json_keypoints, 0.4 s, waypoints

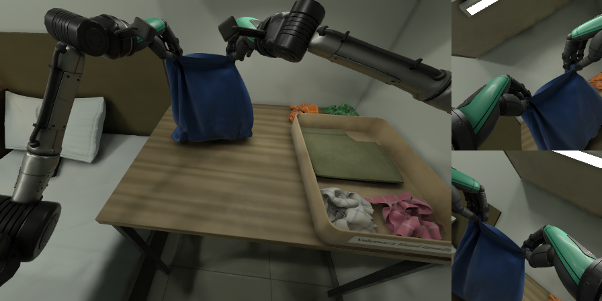R 651 -17 1127, 53 30 -79, 78 17 60, 0, tips 17 49 121, 22 58 126, 4 55 124, -12 50 121, -28 53 109. L 651 132 1125, 52 -31 -79, -78 20 -59, 0, tips 13 -53 120, 23 -56 126, 2 -55 125, -13 -49 122, -28 -51 109. Base. Head 0 35. Camera 154 0 1274, 72 0 -70, 0 -100 0
{"right": {"points": [587.4, -53.8, 1221.5, 643.5, -19.1, 1120.7, 659.1, -15.6, 1132.6], "thumb": [16.6, 49.2, 121.2], "index": [22.3, 58.2, 126.3], "middle": [3.6, 55.2, 124.4], "ring": [-12.3, 50.2, 121.2], "little": [-27.7, 52.9, 109.1]}, "left": {"points": [588.4, 169.1, 1220.0, 643.1, 133.5, 1118.8, 658.7, 129.6, 1130.6], "thumb": [13.0, -53.5, 119.5], "index": [23.0, -56.2, 125.9], "middle": [2.2, -55.3, 124.9], "ring": [-12.9, -49.2, 122.0], "little": [-27.8, -51.1, 109.3]}, "base": [0.0, 0.0, 0.000], "head": [0.001, 0.618]}

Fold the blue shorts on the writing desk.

{"right": {"points": [554.9, -49.4, 1187.2, 597.0, -18.2, 1078.7, 614.1, -14.3, 1088.4], "thumb": [20.1, 75.0, 105.3], "index": [19.6, 35.4, 116.1], "middle": [4.6, 47.6, 120.6], "ring": [-12.3, 50.7, 121.2], "little": [-27.8, 53.5, 109.1]}, "left": {"points": [553.9, 167.6, 1186.3, 595.9, 135.3, 1078.2, 612.8, 131.0, 1087.9], "thumb": [19.7, -75.3, 106.3], "index": [19.4, -34.9, 116.4], "middle": [5.0, -45.7, 119.9], "ring": [-12.8, -49.8, 121.9], "little": [-27.7, -51.1, 109.3]}, "base": [-0.2, 0.0, 0.000]}
